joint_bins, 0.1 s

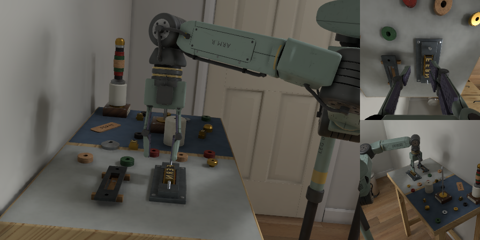R joints -46 112 81 100 75 100 59, 720 -26 933, 7 16 -98, -91 42 1, 44. Torso joints 573. Base. Camera 1009 644 1219, -42 -86 -28, -91 41 9

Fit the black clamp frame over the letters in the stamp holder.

135 124 130 107 128 128 142 116 128 128 128 128
